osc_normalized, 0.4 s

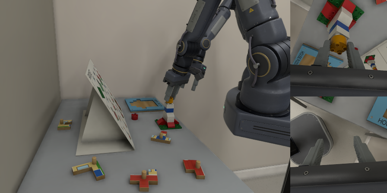R 366 -94 144, 13 32 -94, 93 -37 0, 56. L 397 87 130, 29 -11 -95, 36 93 0, 31. Base. Camera 145 879 367, 41 -87 -28, -90 -43 4

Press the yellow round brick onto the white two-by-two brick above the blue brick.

[-0.002, 0.001, 0.001, 0.000, 0.000, 0.000, -0.01, 0.000, 0.000, -0.047, 0.000, 0.000, 0.000, 1.00, 0.000, 0.000, 0.000]
